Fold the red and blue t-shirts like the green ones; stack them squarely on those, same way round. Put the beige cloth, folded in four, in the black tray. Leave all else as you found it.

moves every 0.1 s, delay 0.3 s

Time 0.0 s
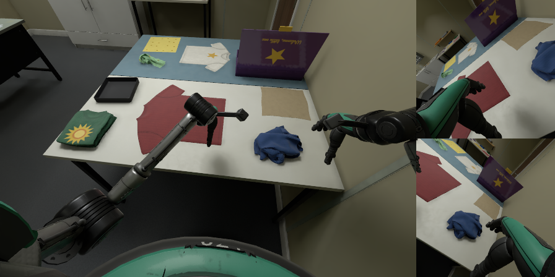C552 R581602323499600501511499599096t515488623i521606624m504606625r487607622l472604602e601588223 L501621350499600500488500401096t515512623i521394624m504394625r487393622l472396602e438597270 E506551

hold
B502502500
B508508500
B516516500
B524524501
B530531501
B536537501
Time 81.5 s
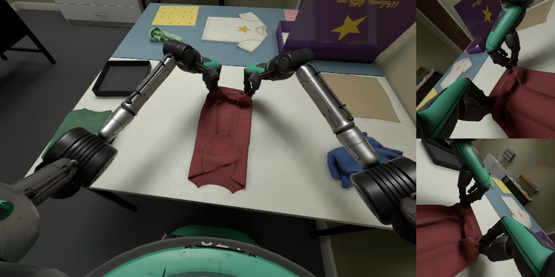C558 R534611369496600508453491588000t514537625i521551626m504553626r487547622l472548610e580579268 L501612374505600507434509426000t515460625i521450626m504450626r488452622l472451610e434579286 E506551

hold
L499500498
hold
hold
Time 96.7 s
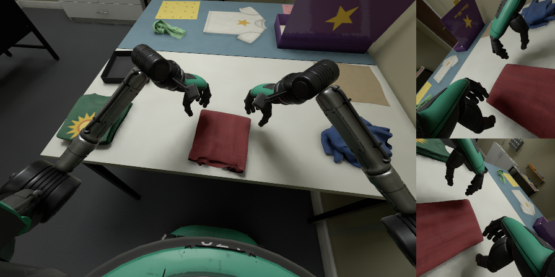C558 R533605336502600496457505590042t515519624i521575625m504576625r487576622l472577609e589585253 L490605343497600497430496429042t515481624i521425626m504425625r487424622l473422609e418585274 E506551

R495510514500502500500 L509511512
R497512512 L507512512500501500500
R497513511500501500500 L507513511500501500500
R497515510 L506516509
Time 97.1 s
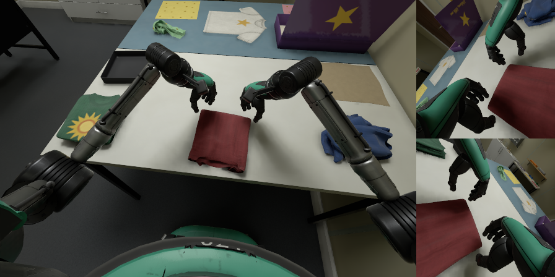C558 R531608341503600494459507591042t515519624i521575625m504576625r487576622l472577609e585585256 L494608349495600495428493430042t515481624i521425626m504425625r487424622l473422609e423584277 E506551

R496517508 L505518507
R497517505 L502519505
R499516502 L501518502
R500514500 L501516500
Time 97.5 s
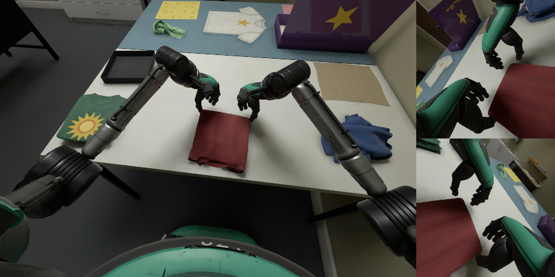C558 R529615347503600493460507592042t515519624i521575625m504576625r487576622l472577609e582586258 L497615353495600495427493432042t515481624i521425626m504425625r487424622l473422609e427584279 E506551

R500513499 L501515499
R500512498 L500513499
R500511498 L499511499
R500507499 L499507499
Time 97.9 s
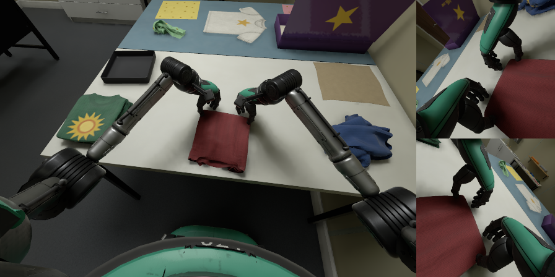C558 R529620348503600494461507592042t515519624i521575625m504576625r487576622l472577609e581587258 L497621354495600495427493432042t515481624i521425626m504425625r487424622l473422609e428585278 E506551

hold
hold
hold
Rt501499501
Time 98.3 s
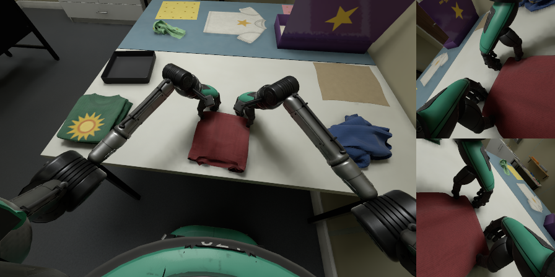C558 R529624348503600494461507592041t515519624i521575625m504576625r487576622l472577609e581588257 L497625355495600495427493432041t515481624i521425626m504425625r487424622l473422609e428586278 E506551

hold
Rt501499501 Lt501502500
hold
Lt501502501
Rt501498500
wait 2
Lt501502500
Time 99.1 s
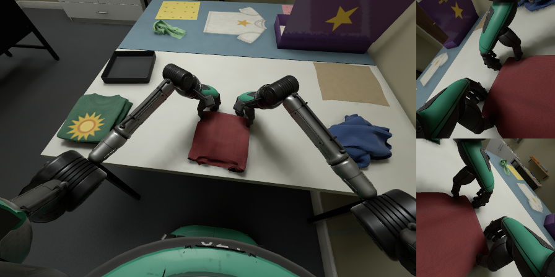C558 R529624348503600494461507592042t515519624i521575625m504576625r487576622l472577609e580587257 L497625355495600495427493432041t515481625i521425626m504425625r487424622l473422609e428586278 E506551

Rt502498501
Lt502503500
Rt501500500i500499500m500498500r500498500l500498500 Lt501500500i500503499m500501500r500502500l500502500
R500503498t500505500i500496500m500495500r500495500l500494500 L499503499t501496500i500506500m500505500r500505500l500505500
R500502497m500495500r500495500 L498502498t500496500r500505500l500505500
R501502497i500496500m500495500r500495500l501494500 L498502497i500504500m500505500r500505500l500505500
R501502498t501504500i500496500m500495500r500495500l501495500 Lt501497500i500506500m500505500r500505500l500505500
R501502498t501505500m500495500r500495500l500495500 L498503498t501497500m500505500r500505500l500505500
R501502497i500496500m500495500r500495500l500495500 L498503498t501497500i500505500m500505500r500505500l500505500
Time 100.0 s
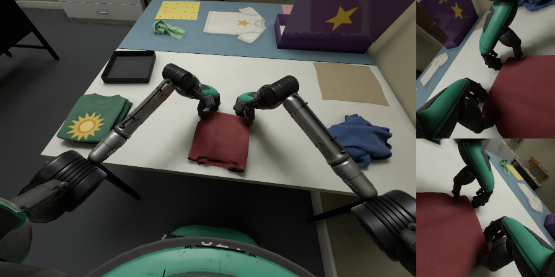C558 R529623347503600494460507592036t514521624i521572625m504571625r487572622l472573609e581587257 L497625354495600495427493432035t514479624i521430626m504429625r487429622l472427609e428586278 E506551

R501502497t501505500i500496500m500495500r500495500l500495500 L498503497t501497500i500506499m500505500r500505500l500505500
R501502497t501505500i500496500m500495500r500495500l500495500 L498503497t501497501i500506500m500505500r500505500l500505500
R500502497t501505500i500496500m500495500r500495500l500495500 L498503497t501497501i500506500m500505500r500505500l500505500
R500503497t501505500i500495500m500495500r500495500l500495500 L498503497t501497501i500505500m500505500r500506500l500505500
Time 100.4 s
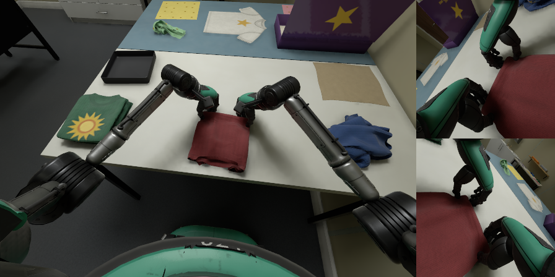C558 R529623346503600494461507592027t514525624i521569625m504566625r487566622l472567609e581588256 L497625353495600495427493432026t514476624i521435626m504435625r487435622l472433609e427586277 E506551

R501503497t501505500i500495500m500495500r500495500l500495500 L498503497t501495500i500507499m500505500r500506500l500505500
R501503497t501506500i500495500m500494500r500495500l500495500 L498503498t501494500i500507499m500505500r500506500l500505500
R501503497t501506500i500494500m500494500r500495500l500495500 L498503498t501494500i500507500m500505500r500506500l500505500
R500503497t501506500i500493500m500494500r500495500l500495500 L497504497t501494500i499507500m500506500r500506500l500505500
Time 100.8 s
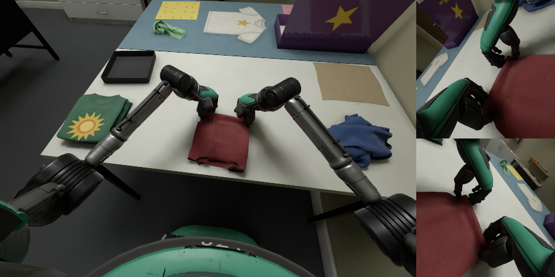C558 R529623345503600494461507592018t514529625i521565626m504560626r487559622l472560609e582588255 L496625352495600495427493432017t514472624i521440626m504440625r487441622l472439609e426587276 E506551

Rt501507499i500492499m500493499r500495500l500495500 Lt501499499i499509498m500506499r500506500l501505500
Rt501502500i500491499m500492499r500494500l501495500 L498504499i499506498m500507499l501505500
Rt501502499i500491498 Lm500507499l500504500
Rt502513496i499491497m501494497 Lt501486497i499508497m501503498l500503500
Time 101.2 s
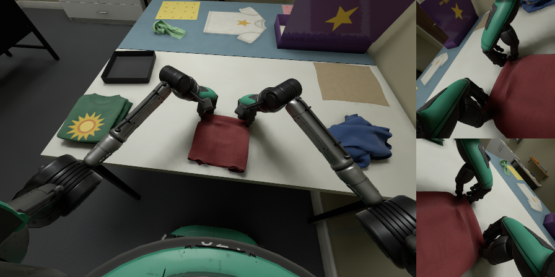C558 R529623344503600494461507592009t514533625i521561626m504555627r487553622l472554609e582588254 L496624352495600495427493432009t514469625i522444627m504445626r487449622l472445609e426587276 E506551

Rt503526491i499486494m501492495 Lt503474492i499514494m501504496
R502503499t505536485i498482492m501490494 Lt504464486i498519492m501506495
R502500499501500500500t505535485i498482492m501489494 L498500499501500500500
R501496498502500501500 L498496498502500499500m501508496
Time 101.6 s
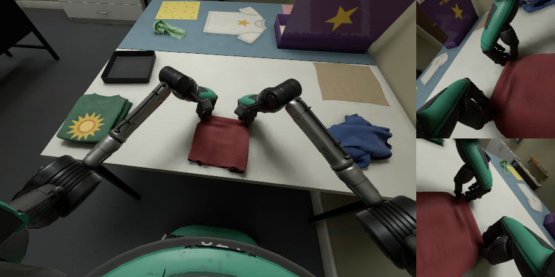C558 R529623344503600494460506592006t514533625i522556626m504551627r487547622l473549609e582588254 L496625351495600495427493432006t515471624i521449626m504450626r487453622l472451609e425587275 E506551

R501491497503500501500i500481492m502487493 L498491497503500497500t504466486i497519491m501509496
R501487496504500502500 L497487496503500496500
R501485495504501502500 L496484495503500497500i497521490m500510495
R500484493504501502500 L496483494503500497500
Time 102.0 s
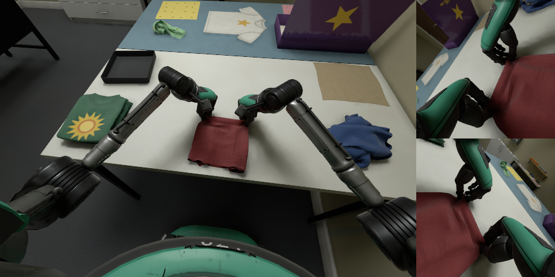C558 R529622343502600495460505592003t514537625i518556626m503553627r487547622l473549609e583588253 L495624351496600496427494431003t515467624i522449626m504449625r487453622l472451609e425587274 E506551

R500483492504500501500 L497483493503500497500m500511495
R499484492504500501500 L497484492503500497500
R499485492504500501500 L497484491502500497500
R499486491503500501500 L497485491502500498500i498523489
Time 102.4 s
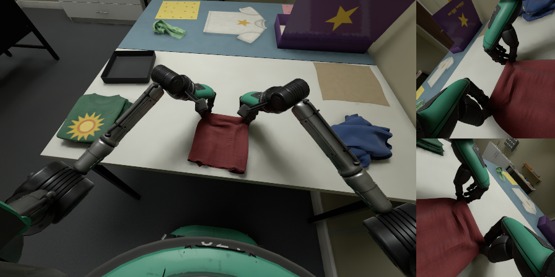C558 R529616341499600502461498592002t514537625i516556626m503553627r487547622l473549609e586589250 L495617349501600501427502431003t515465624i521447627m505448626r487453622l472451609e420588271 E506551

R499488491502500501500 L497488492502500498500
R499490493502500501500 L497491493
R500494496 L498493495501500499500
hold
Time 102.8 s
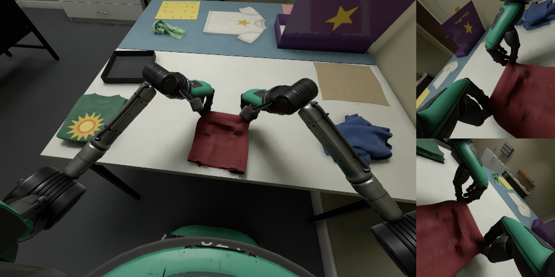C558 R528611338498600506461493592002t514538625i516556626m503553627r487547622l473549609e587589248 L494612346505600504427506432003t515465624i521447627m505448626r487453622l472451609e418588269 E506551

hold
hold
hold
hold
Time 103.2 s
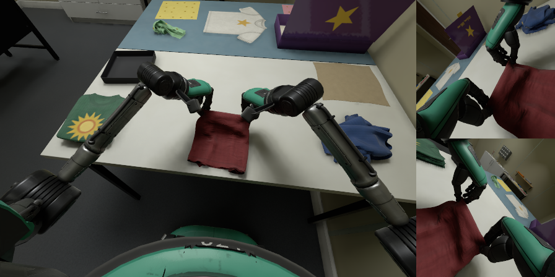C558 R528608337497600508461491591002t514538625i516556626m503553627r487547622l473549609e588589246 L494609344506600506428509432003t515465624i521446627m505448626r487453622l472451609e416588268 E506551

R500496498 L499496498
R500491496501500501500 L499492496500500499500
R500487495501499501500 L498488495501499499500
R500487495 L498487494
R500485496501499500500 L499485494501499499500
R500483496 L499484495
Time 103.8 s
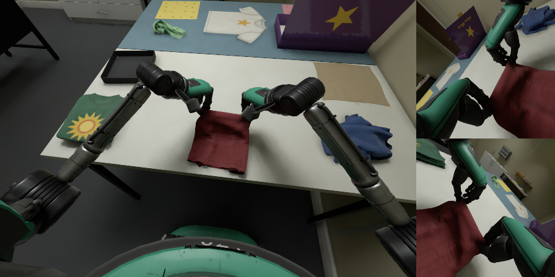C558 R528607336496600508461491591002t514538625i516556626m503553627r487547622l473549609e588589246 L494608343507600506428509432003t515465624i521446627m505448627r487453622l472451609e416588268 E506551

R500482496501499501500 L499483495501499499500
R500481497501499501500 L499482495
R500480498502499501500 L499480495501499499500
R500479498 L499479496501499499500
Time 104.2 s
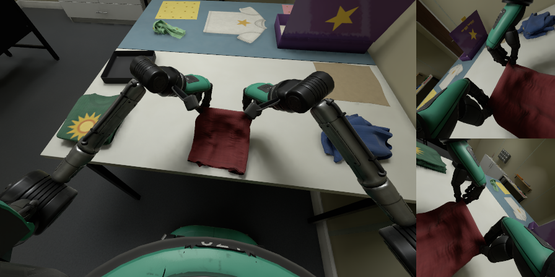C558 R528601334496599510459489591002t514538625i516557626m503553627r487547622l473549609e590588247 L493602341508599508429511431003t515465624i521446627m505448627r487453622l472451609e415588268 E506551

R501478499501499501500 L499479498501499499500
R501477500501499501500 L499478499501499499500
R501477502501499500500 L500477501501499499500
R501476504501499500500 L500476502501499499500
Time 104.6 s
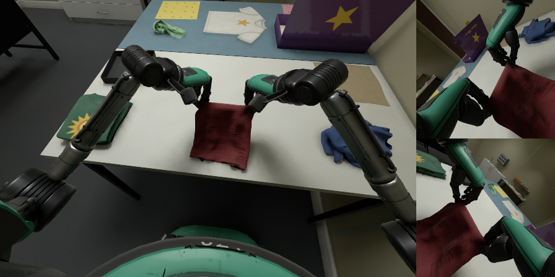C558 R527593333495599512458487590002t514538625i516557626m503553627r487547622l473549609e590587248 L493594339509599509430513430003t515465624i521446627m505448627r487453622l472451609e414587269 E506551

R501476506501498501500 L500475504501499499500
R502476507 L500475504501499499500
R502477508501499501500 L501476506501499499500
R502478509502499500500 L501477507501499499500
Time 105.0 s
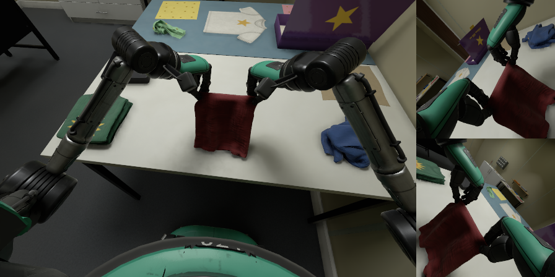C558 R528582334494599514457485589002t514538625i516557626m503553627r487547622l473549609e590583254 L493584339510599511431515429003t515465624i521446627m505448627r487453622l472451609e415584273 E506551

R502479510 L500479507500499499500e509494512
R502480511501499500500 L500480508500499499500
R501482512 L501482509
R502484512 L501483511501499500500
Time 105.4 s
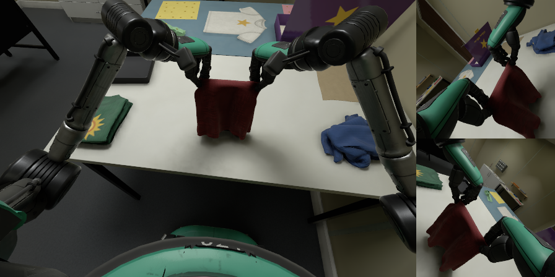C558 R528573337493599515455483588002t514538625i516557626m503553627r487547622l473549609e589580260 L494575342511599513433517428003t515465624i521446627m505448627r487453622l472451609e418581279 E506551

R502485513 L501484512
R502486514500499500500 L501486513500499500500
R501487514 L501487514
R502488514 L501488514
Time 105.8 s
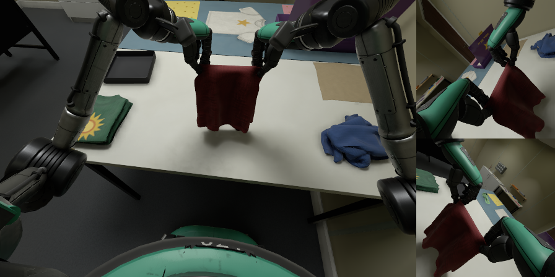C558 R529567341492598516455483587002t514538625i516557626m503553627r487547622l473549609e588577264 L494568345512598513433517427003t515465624i521446627m505448627r487453622l472451609e421579282 E506551

R502490513 L502489513
R502491513 L501491512
R501492512 L501492511
R501494510 L501493510
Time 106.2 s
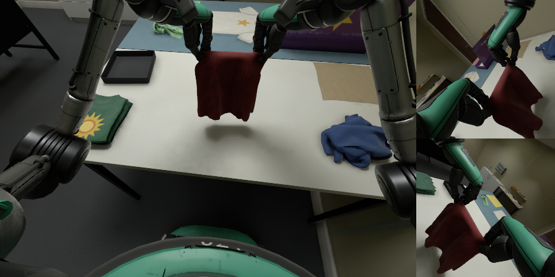C558 R529562347492598515454483587002t514538625i516557626m503553627r487547622l473549609e586573269 L494563351512599513434517427003t515465624i521446627m505447627r487453622l472451609e424575287 E506551

R501497506 L501496506
R501499502500500500500
hold
hold
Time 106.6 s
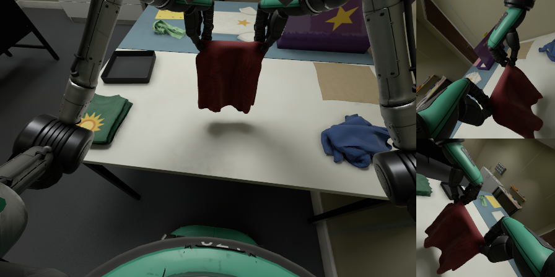C558 R530558352492599515454483587002t514538625i516557626m503553627r487547622l473549609e584570273 L495559356512599513434517427003t515465624i521446627m505447627r487453622l472451609e426571291 E506551

hold
L499500500500499500500
hold
hold
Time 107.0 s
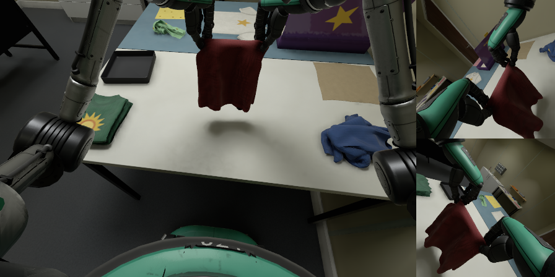C558 R530558352492599515454483587002t514538625i516557626m503553627r487547622l473549609e584570273 L495559356511598513434517427003t515465624i521446627m505447627r487453622l472451609e426571291 E506551

hold
hold
hold
R500499500
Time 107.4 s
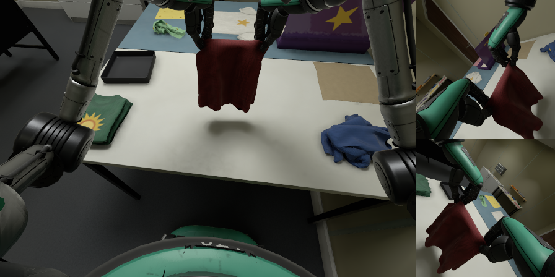C558 R530558352492598515454483587002t514538625i516557626m503553627r487547622l473549609e584570273 L495559356511599513435517426003t515465624i521446627m505447627r487453622l472451609e426571291 E506551

hold
hold
hold
hold
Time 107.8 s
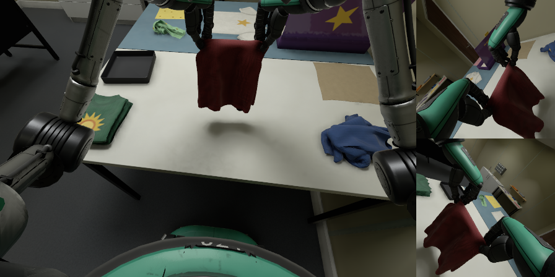C558 R530558352492599515454483587002t514538625i516557626m503553627r487547622l473549609e584570273 L495559356511599513435517426003t515465624i521446627m505447627r487453622l472451609e426571291 E506551

hold
hold
hold
hold
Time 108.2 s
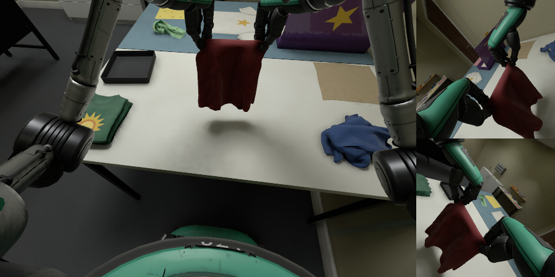C558 R530558352492599515454483587002t514538625i516557626m503553627r487547622l473549609e584570273 L495559356511599513435517426003t515465624i521446627m505447627r487453622l472451609e426571291 E506551

hold
hold
hold
hold
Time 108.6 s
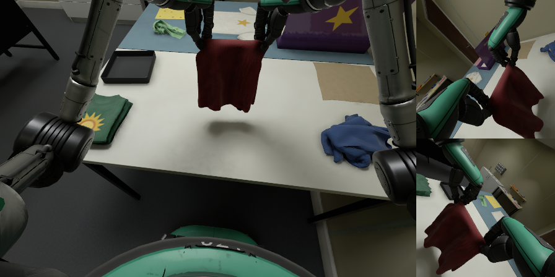C558 R530558352492599515454483587002t514538625i516557626m503553627r487547622l473549609e584570273 L495559356511599513435517426003t515465624i521446627m505447627r487453622l472451609e426571291 E506551

hold
hold
hold
B500501500
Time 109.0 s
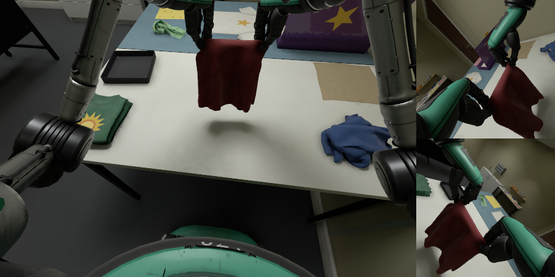C558 R530558352492599515454483587002t514538625i516557626m503553627r487547622l473549609e584570273 L495559356511599513435517426003t515465624i521446627m505447627r487453622l472451609e426571291 E506551

B500506500
B500513500
B500522500
B500529500
B500537499
B500543499
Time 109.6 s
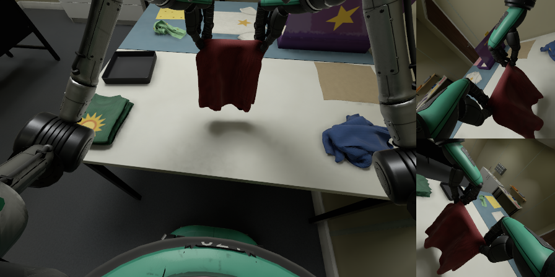C558 R530558352492598515454483587002t514538625i516557626m503553627r487547622l473549609e582570274 L495559356511599513435517426003t515465624i521446627m505447627r487453622l472451609e424571291 E506551

B500549499
B500554500
B500559499
B500563499
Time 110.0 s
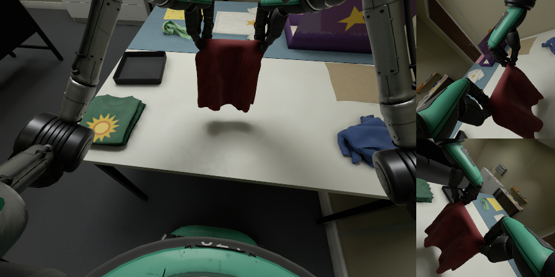C558 R530558352492598515454483587002t514538625i516557626m503553627r487547622l473549609e581570274 L495559356511599513435517426003t515465624i521446627m505447627r487453622l472451609e423571291 E506551

B500565499
B500567500
B500568499
B500569499
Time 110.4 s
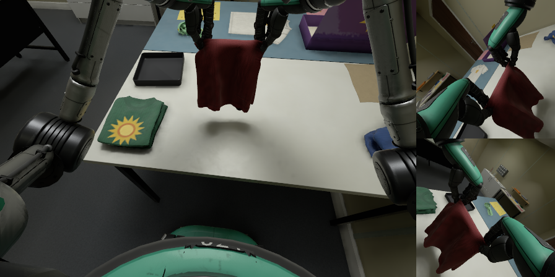C558 R530558352492598515454483587002t514538625i516557626m503553627r487547622l473549609e581570274 L495559356511599513435517426003t515465624i521446627m505447627r487453622l472451609e423571291 E506551

B500568499
B500566500
B500563499
B500560499
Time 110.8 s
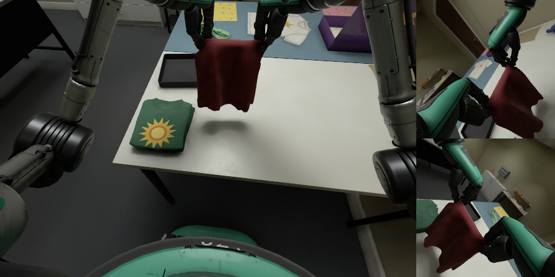C558 R530558352492598515454483587002t514538625i516557626m503553627r487547622l473549609e581570274 L495559356511599513435517426003t515465624i521446627m505447627r487453622l472451609e423571291 E506551

B500556499
B500551500
B500544500
B500538500
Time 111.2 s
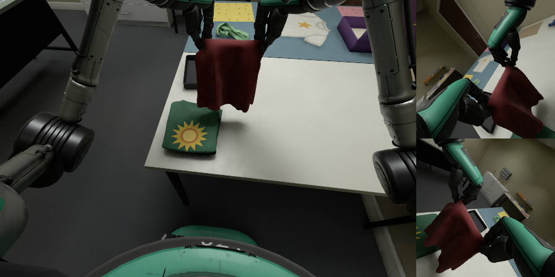C558 R530558352492599515454483587002t514538625i516557626m503553627r487547622l473549609e585570273 L495559356511598513435517426003t515465624i521446627m505447627r487453622l472451609e426571291 E506551

B500531499
B500524499
B500516500
hold
